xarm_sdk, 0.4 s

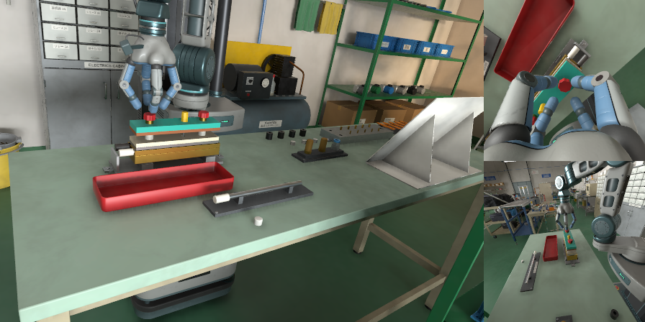R 404 -247 173, 0 0 -100, -100 6 0, 41, tips 0 -30 157, 30 0 157, 0 30 157, -30 0 157. Base. Camera 1212 -486 404, -77 50 -40, 49 86 14
arm.set_servo_cartesian([403.9, -247.2, 173.1, 179.9, 0.1, -93.6])
arm.set_gripper_position(219)
arm.move_thumb(0.0, -30.1, 157.3)
arm.move_index(30.2, 0.0, 157.5)
arm.move_middle(0.0, 30.2, 157.5)
arm.move_ring(-30.2, 0.0, 157.5)
base.move(0.0, 0.0, 0.0)

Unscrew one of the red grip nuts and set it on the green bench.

arm.set_servo_cartesian([402.8, -246.5, 148.7, 180.0, 0.1, -106.7])
arm.set_gripper_position(221)
arm.move_index(30.3, 0.0, 157.9)
arm.move_middle(0.0, 30.4, 157.9)
arm.move_ring(-30.3, 0.0, 157.9)
